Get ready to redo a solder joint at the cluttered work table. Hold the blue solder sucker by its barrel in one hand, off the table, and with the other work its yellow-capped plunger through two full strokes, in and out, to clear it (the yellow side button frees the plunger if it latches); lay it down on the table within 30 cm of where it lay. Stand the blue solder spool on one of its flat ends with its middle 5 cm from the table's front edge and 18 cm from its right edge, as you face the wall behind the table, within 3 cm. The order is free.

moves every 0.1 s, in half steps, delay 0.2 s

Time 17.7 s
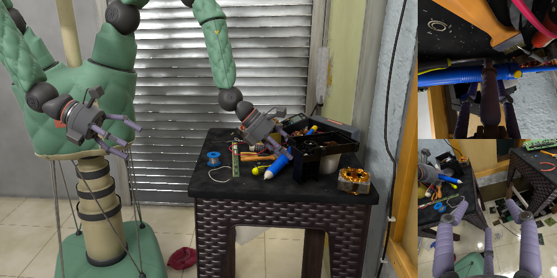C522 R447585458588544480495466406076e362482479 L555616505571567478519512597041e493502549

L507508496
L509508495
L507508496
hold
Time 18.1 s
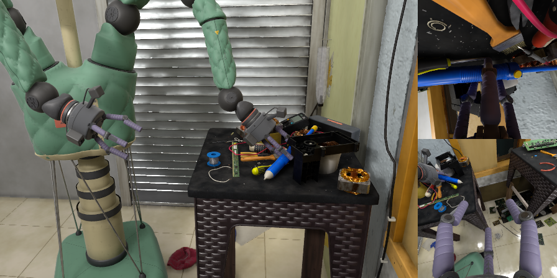C522 R447585458588544480495466406076e362482479 L556616505571566478519512597041e493502549

hold
R503504497500500500460 L497498503
R503504497500500500460 L488484508
R503504497500500500460 L474458516497500503500
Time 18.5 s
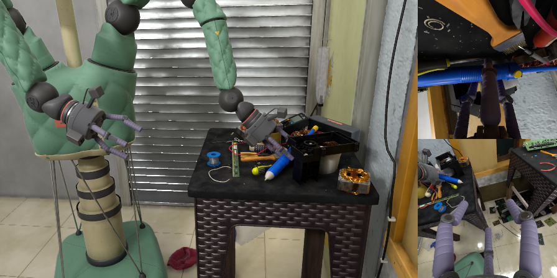C522 R447585458588544480495466406076e362482479 L556616505572566478519512597041e493502549

R502504496500500500460 L461432519498500504500
R502504496500500500460 L449414518503494519500
R503504497500500500460 L443408514508486533500
R503504497 L453420504509476540500
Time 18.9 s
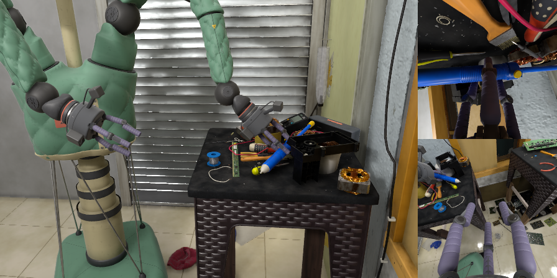C522 R447585458588544480495466406041e362482479 L552610507571567477519513597041e491495552

L462442496510468542500
L471460491512464540500
L474468489511456539500
L474470486509448540500
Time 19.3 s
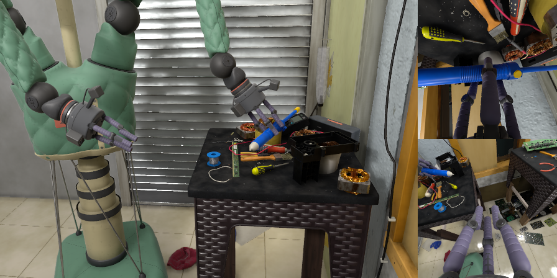C522 R447585458588544480495466406011e362482478 L543596509559579487506512599041e488477553

L473470481506440540500
L470470476502432541500
L466468468498426542500
L461468457495424545500
